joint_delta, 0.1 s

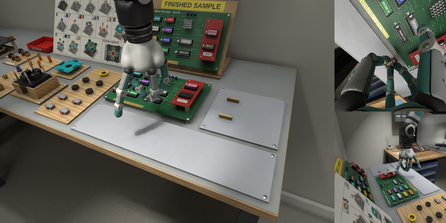R joints -16 39 111 0 29 85, 528 136 80, 0 0 -100, 36 -93 0, 13, tips 0 -15 146, 90 -29 145, 8 12 146, -8 12 146, -91 -30 144. Torso joints 807. Camera 269 -257 406, 48 60 -64, 74 -67 -7

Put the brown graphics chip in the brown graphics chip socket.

R518525448501528731487t500508496i499500500m498494497r503494497l503501501
